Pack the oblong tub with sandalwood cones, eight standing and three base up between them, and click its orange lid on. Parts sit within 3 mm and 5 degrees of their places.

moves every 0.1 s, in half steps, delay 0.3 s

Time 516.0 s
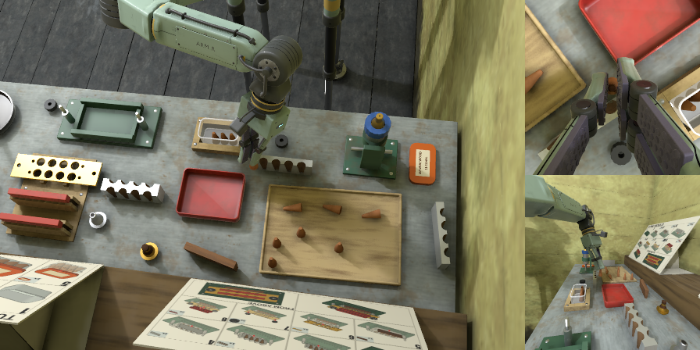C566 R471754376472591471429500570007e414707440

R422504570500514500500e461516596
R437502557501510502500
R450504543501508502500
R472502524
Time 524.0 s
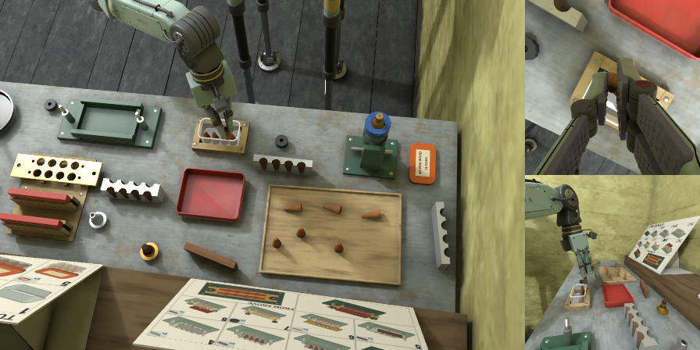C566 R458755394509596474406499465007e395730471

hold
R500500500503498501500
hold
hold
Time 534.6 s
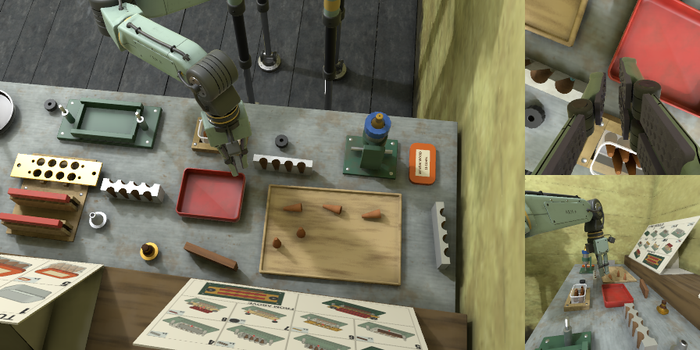C566 R467758370506597477403501475011e403725450

R544498410498510501500e561486428
R540498415498510501500
R536500424498508501500
R530500438500506500500
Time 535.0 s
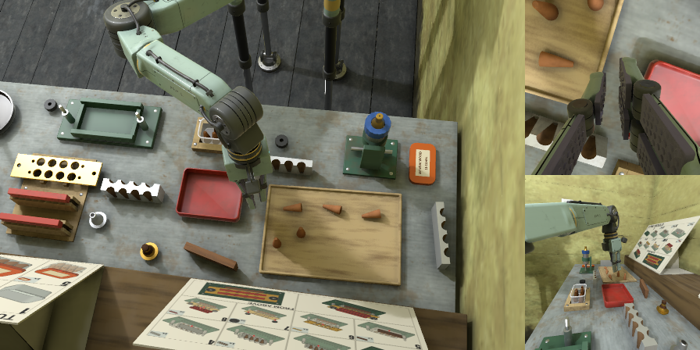C566 R477758351505597478402501482011e415722433

R518500458
R507500480
hold
hold
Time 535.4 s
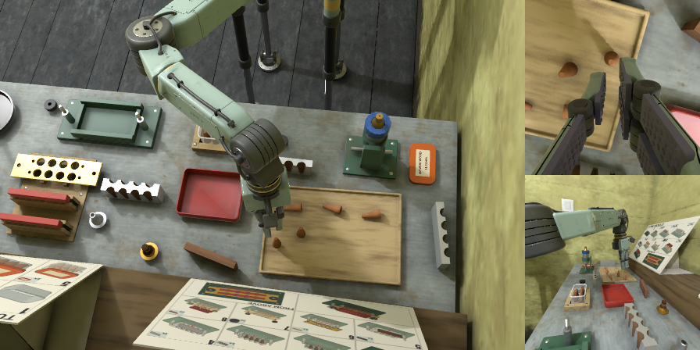C566 R484758337503598478401501487011e427720420

R500522496498500501506
R499544489e500514496
R500550488
R500538491
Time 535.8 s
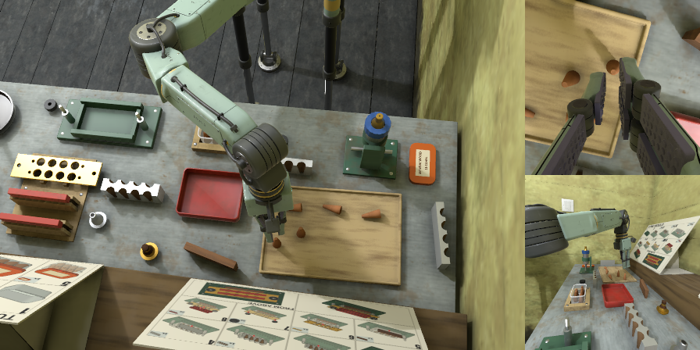C566 R484758335503597478401500488011e429721419

R502522495
hold
R500500500
hold
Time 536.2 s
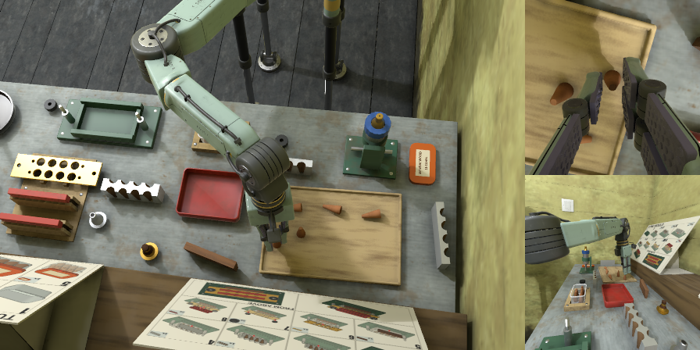C566 R484767333503597477401500488017e429724418

hold
hold
R500500500500500500490
hold
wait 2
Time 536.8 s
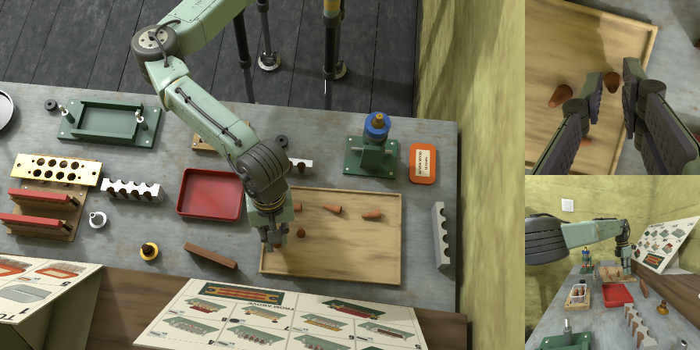C566 R484767333503597477401500488017e429725418

hold
hold
R501482502500500500497
R499450503
R494430522
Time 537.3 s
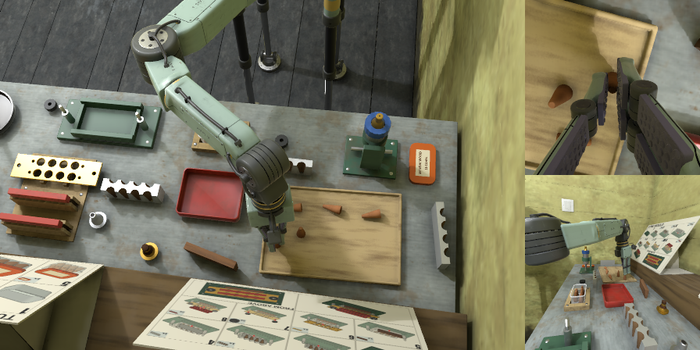C566 R484767333503597477401500488007e429725418

R482434551500498500500e473466530
R473454576500496500500e449474553
R468480592500494500500e437492564
R467498602502494499500e432506571
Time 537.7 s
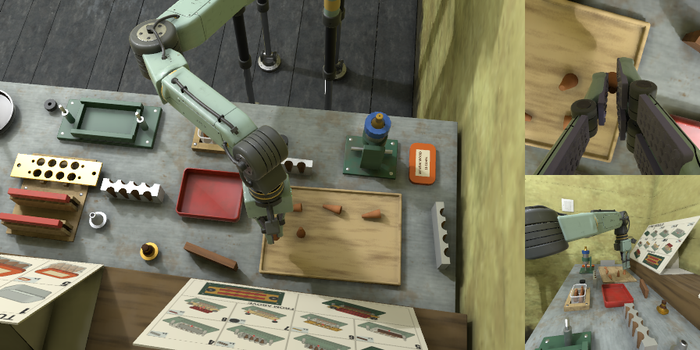C566 R484757336503597477401500487007e429721418

R464506606502494499500e435512574
R465506603502494499500e441512575
R467506602e446514577
R465506603503496501500e450518580
